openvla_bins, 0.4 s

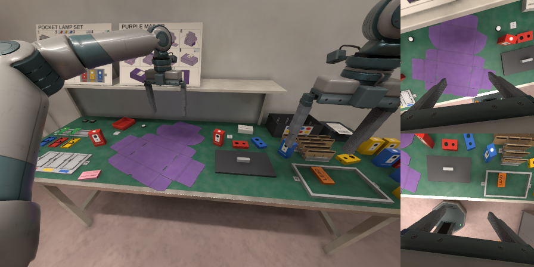R 310 30 350, 0 82 57, 98 11 -16, 128. L -137 -97 585, 0 82 57, 98 11 -16, 128. Base. Camera 493, 0 -82 -57

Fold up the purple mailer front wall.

127 128 128 128 128 128 255 127 128 128 128 128 128 255 94 223 118
